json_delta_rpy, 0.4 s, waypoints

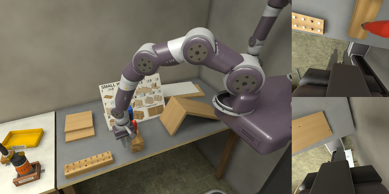R 382 -270 1119, 0 -1 -100, -20 -98 1, 0. L 325 505 953, 0 -7 -100, 2 -100 7, 20. Base. Camera -281 644 1659, 76 -31 -57, -39 -92 -2

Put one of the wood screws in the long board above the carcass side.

{"right": {"position": {"x": 0.2, "y": -0.4, "z": 0.1}, "rotation": {"roll": -0.1, "pitch": 0.1, "yaw": 0.0}}, "left": {"position": {"x": -16.9, "y": 103.2, "z": -48.4}, "rotation": {"roll": 4.3, "pitch": 0.4, "yaw": -1.7}}, "base": {"forward": 0.0, "left": -0.1, "turn_left": 0.0}}
